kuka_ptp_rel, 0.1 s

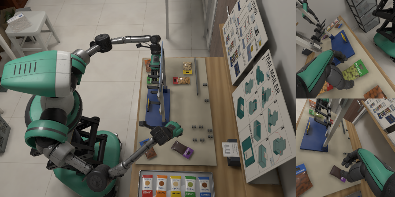R joints 82 32 -40 79 77 -87 -23, 626 -136 971, 0 1 -100, 53 85 1, 13, tips 15 33 124, 23 61 125, 6 61 125, -10 41 66, -21 39 59. L joints 73 64 -51 78 112 -90 -76, 528 340 868, 0 -2 -100, -4 100 -2, 67, tips 15 -6 124, 24 -87 126, 7 -88 126, -10 -40 66, -21 -39 59. Torso joints 168. Base. Camera 627 -689 2079, -9 57 -82, 100 5 -7

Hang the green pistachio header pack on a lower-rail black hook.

R: GRIP(13.0)
L: PTP_REL {A1 -0.62, A2 -0.40, A3 -0.04, A4 -0.74, A5 0.16, A6 0.34, A7 -0.72}
